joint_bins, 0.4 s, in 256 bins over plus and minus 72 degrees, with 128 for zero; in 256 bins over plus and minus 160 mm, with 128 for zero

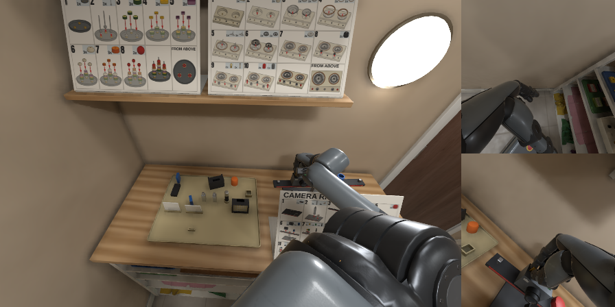R joints -45 38 28 123 28 -53 34, 312 -595 1098, 7 -7 -100, 80 -59 10, 0, tips 17 38 123, 24 54 125, 6 52 125, -14 43 56. L joints -28 6 9 74 61 -35 19, 245 303 725, 26 -76 -60, -49 -64 59, 96, tips 17 13 122, 29 -106 123, 6 -107 125, -18 -107 121. Torso joints 894. Base. Head -40 42. Camera 114 -54 1656, 57 -48 -67, -64 -77 0

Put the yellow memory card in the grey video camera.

128 128 128 128 128 128 128 13 128 125 128 128 133 128 128 133 128 128 128 128 128 128 128 128 128 128 128 255 128 128 128 128 128 128 128 128 128 128 128 128 128 128 128 128 128 128
